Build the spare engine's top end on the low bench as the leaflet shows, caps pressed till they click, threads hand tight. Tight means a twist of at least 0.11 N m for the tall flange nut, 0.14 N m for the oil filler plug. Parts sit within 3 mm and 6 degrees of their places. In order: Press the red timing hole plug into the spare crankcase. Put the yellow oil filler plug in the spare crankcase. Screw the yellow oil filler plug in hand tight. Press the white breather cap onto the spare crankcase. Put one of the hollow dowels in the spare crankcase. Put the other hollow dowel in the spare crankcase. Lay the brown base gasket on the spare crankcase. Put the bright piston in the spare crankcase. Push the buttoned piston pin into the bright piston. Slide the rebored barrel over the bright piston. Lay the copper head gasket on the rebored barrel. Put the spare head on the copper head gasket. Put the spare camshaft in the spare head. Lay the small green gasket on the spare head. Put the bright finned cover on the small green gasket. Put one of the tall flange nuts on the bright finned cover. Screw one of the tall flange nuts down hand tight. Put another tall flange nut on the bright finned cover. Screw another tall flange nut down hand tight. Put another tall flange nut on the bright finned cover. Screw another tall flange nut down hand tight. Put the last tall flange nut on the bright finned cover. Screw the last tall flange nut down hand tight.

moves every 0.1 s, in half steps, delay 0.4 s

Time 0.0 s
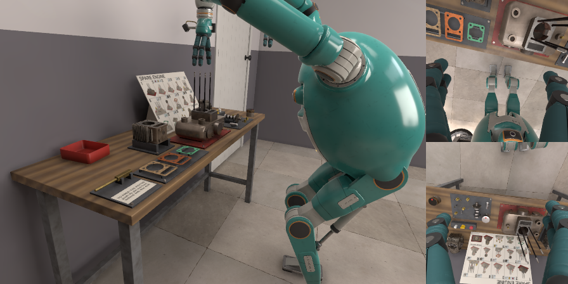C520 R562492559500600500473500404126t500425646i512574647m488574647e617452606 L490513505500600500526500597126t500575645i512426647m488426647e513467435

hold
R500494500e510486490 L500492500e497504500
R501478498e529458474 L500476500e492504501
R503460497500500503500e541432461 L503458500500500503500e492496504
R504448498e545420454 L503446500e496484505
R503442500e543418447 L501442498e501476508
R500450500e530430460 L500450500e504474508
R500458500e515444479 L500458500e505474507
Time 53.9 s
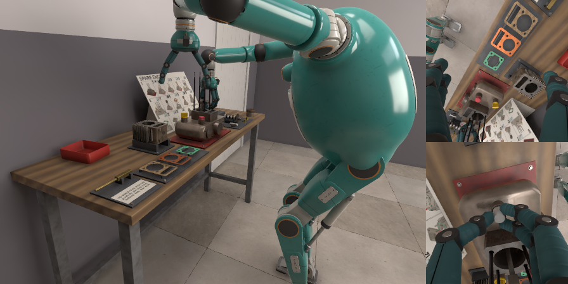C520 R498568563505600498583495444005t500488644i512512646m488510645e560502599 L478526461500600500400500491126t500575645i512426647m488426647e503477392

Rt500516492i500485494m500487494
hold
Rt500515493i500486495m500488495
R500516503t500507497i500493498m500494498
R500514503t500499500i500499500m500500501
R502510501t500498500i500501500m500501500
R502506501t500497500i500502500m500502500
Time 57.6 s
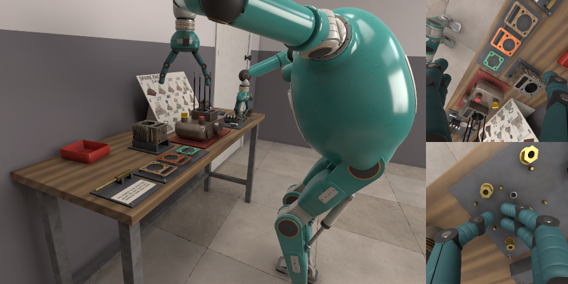C520 R547593628501600500419501441008t500488644i512513646m488513646e614501625 L478526461500600500400500491126t500575645i512426647m488426647e503478392

R500452490500482500500
R501460486500452500500
R504482480500424500500
R503496477500410500500e500490500
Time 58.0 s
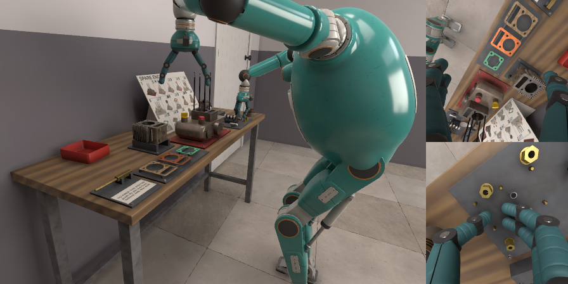C520 R548593628501600500419501441013t500484645i512515647m488515647e614501625 L478526461500600500400500491126t500575645i512426647m488426647e503478392

R503500474500406500500e497490500
R503502474500404500500
R505508478498412499500
R503516487500444500500
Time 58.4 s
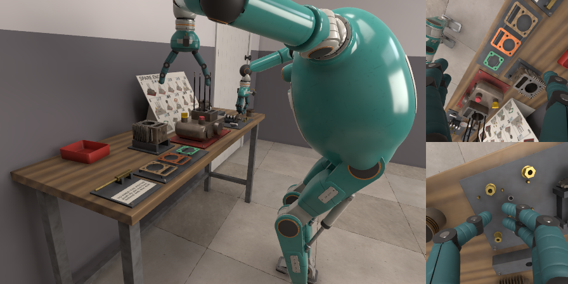C520 R548585625501600500443501418013t500484645i512514647m488515647e616497626 L478526461500600500400500491126t500575645i512426647m488426647e503478392

R502528491500478500500
R501532496
R500530497
R500518500
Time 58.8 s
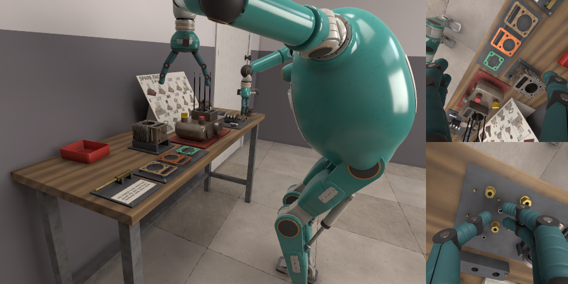C520 R549586620501600500508500400013t500484645i512514647m488515647e616496626 L477526461500600500400500491126t500575645i512426647m488426647e503478392

R500508500
hold
hold
hold
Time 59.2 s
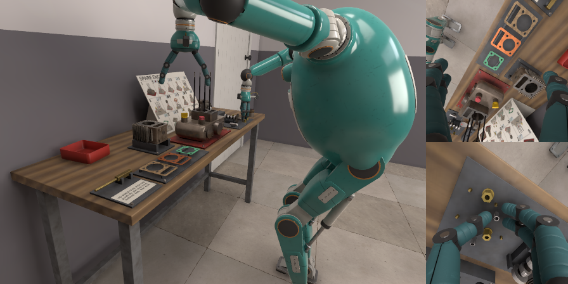C520 R549593619501600500517500402013t500484645i512514647m488515647e615500626 L477526461500600500400500491126t500575645i512426647m488426647e503478392

R501498498
hold
R502500501
hold
R500500500
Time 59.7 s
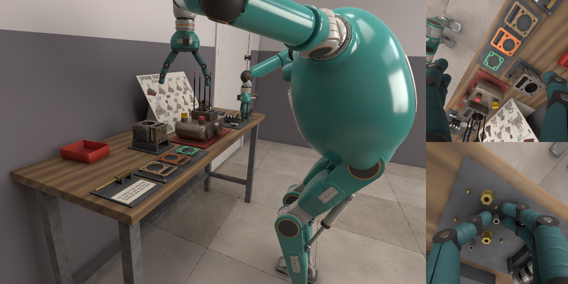C520 R549593619501600500517500401013t500484645i512514647m488515647e615500626 L477526461500600500400500491126t500575645i512426647m488426647e503478392

Rt500503501i500495500m500495500
Rt500504501
Ri500494500m500494500
Rt500506500i500494500m500494500
Rt500506500i500494500m500494500
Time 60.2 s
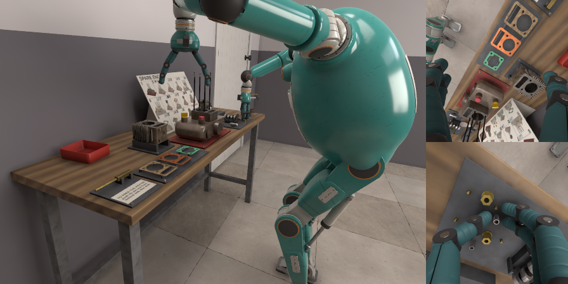C520 R549593619501600500517500401013t500484645i512514647m488515647e615499626 L478526461500600500400500491126t500575645i512426647m488426647e503478392

Rt500504500m500498500
Rt500503498i500498499m500496498
Rt500504497i500498498m500494497
hold
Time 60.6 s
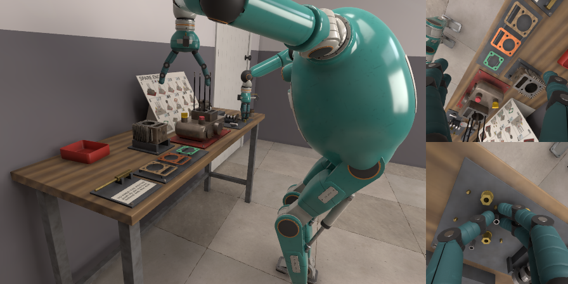C520 R549593619501600500517500401002t500489646i512508647m488509647e615499626 L478526461500600500400500491126t500575645i512426647m488426647e503478392

Rt500507498i500496499m500492498
Rt500506498m500492497
hold
hold
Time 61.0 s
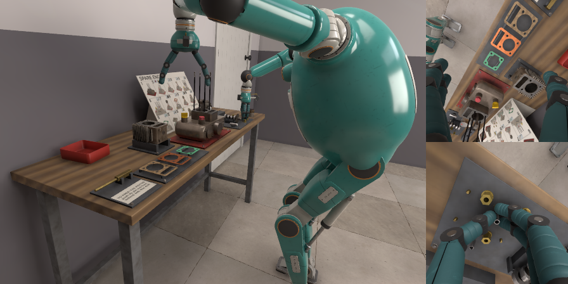C520 R549593619501600500517500401000t500491645i512504646m488508647e615499626 L478526461500600500400500491126t500575645i512426647m488426647e503478392

R499462502
R498420499
R489390491500506500500
R476384478500516500500
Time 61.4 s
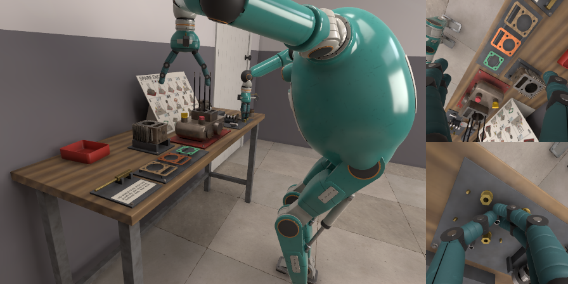C520 R549593619501600500517500401000t500491646i512503646m488508648e615499626 L478526461500600500400500491126t500575645i512426647m488426647e503478392

R457388460502532501500e480462499
R442400445500548503500
R431408436500556503500
R428410434499558502500
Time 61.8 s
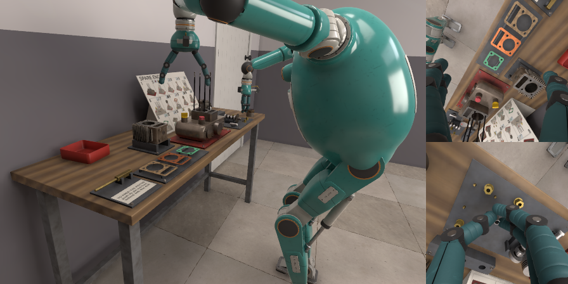C520 R548575617500600500514500401000t500491646i512502646m488508648e617490626 L478526461500600500400500491126t500575645i512426647m488426647e503478392

R426412433497556503500
R428414434499556504500
R428412434499558504500
R428412434499558504500e415470468
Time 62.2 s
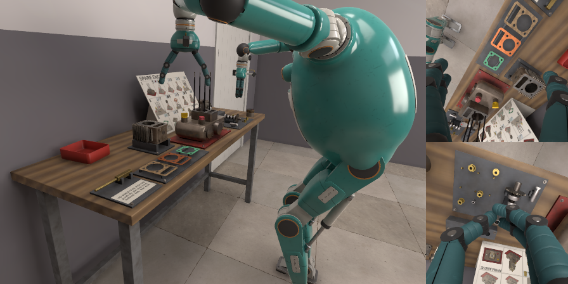C520 R535554606498600502479501402000t500491646i512502646m488508648e605487625 L478526461500600500400500491126t500575645i512426647m488426647e503478392

R427414431499556504500
R428422427499556504500
R424438416496558505500
R423456404496560505500
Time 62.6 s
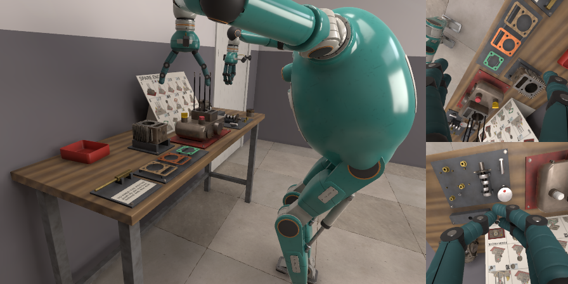C520 R521537593496600503445500417000t500491646i512502646m488508648e592485621 L478526461500600500400500491126t500575645i512426647m488426647e503478392

R426476397498558506500
R430492395498554506500e422486422
R439506410498538506500
R450512429499520504500
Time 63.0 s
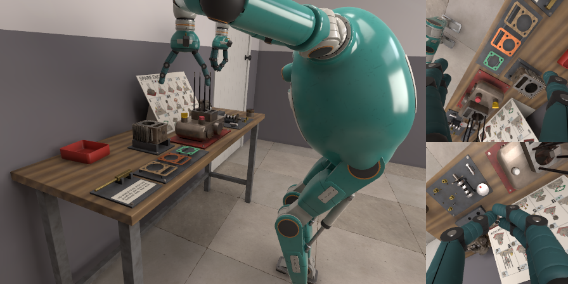C520 R505520577494600503415497447000t500491646i512502646m488508648e572478611 L478526461500600500400500491126t500575645i512426647m488426647e503478392

R471510459
hold
hold
hold
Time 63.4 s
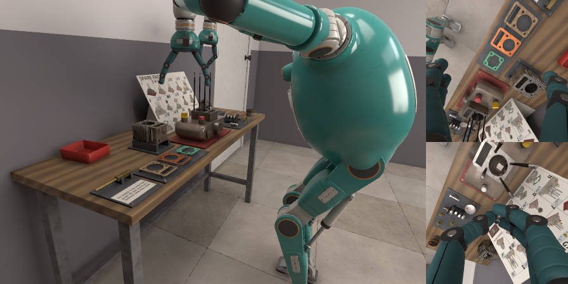C520 R490518556492600505402493481000t500491646i512502646m488508648e555476594 L477526461500600500400500491126t500575645i512426647m488426647e503478392

R499502502499500502500
R497504500494500501500t500504498i500499499
R497506500492500501500
R499508502
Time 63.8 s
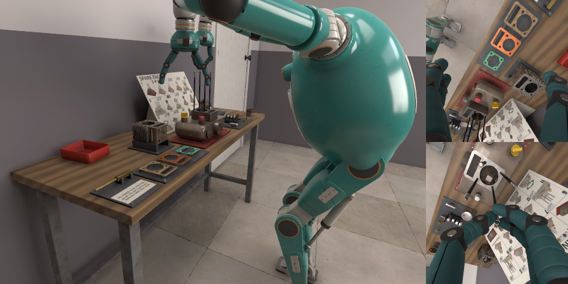C520 R487519551491599505402492484000t500491646i512502646m488508648e552476589 L478526461500600500400500491126t500575645i512426647m488426647e503478392

R500510500
R501510498
R501510498
R500506500
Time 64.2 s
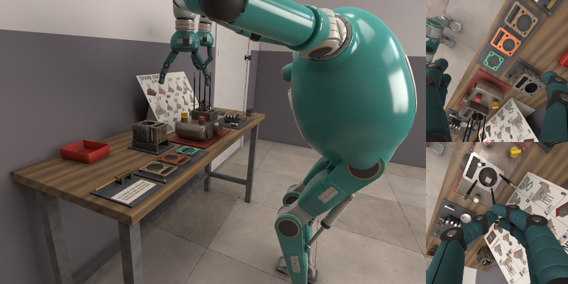C520 R486520551491600501402491485000t500491646i512502645m488508647e552478591 L477526461500600500400500491126t500575645i512426647m488426647e503478392

hold
hold
R502514501491500505500
R502526504480500509500
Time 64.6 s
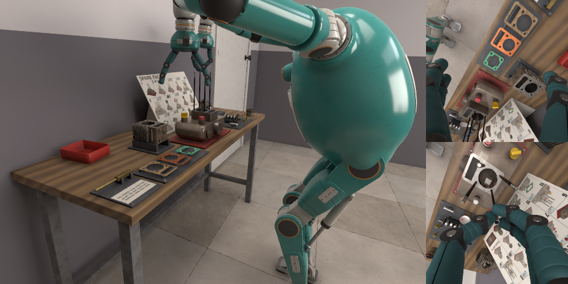C520 R486522551491600501402491485000t500491646i512502645m488508647e552479591 L477526461500600500400500491126t500575645i512426647m488426647e503478392

R502534507473500511500
R502534504470500515500
R503538505467500515500
R503540505467500515500
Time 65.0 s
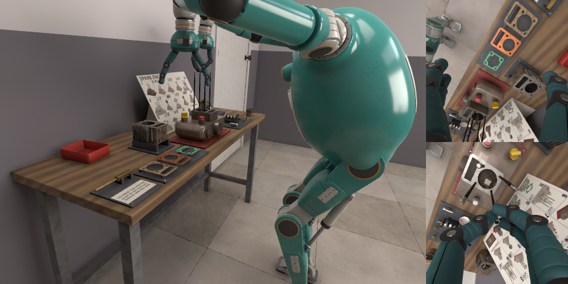C520 R486523550489599499402489485000t500491645i512502645m488508647e553480592 L477526461500600500400500491126t500575645i512426647m488426647e503478392

R503544505467500515500e547552538
R503544505467500515500
R503546505470500515500
R503548505472500513500
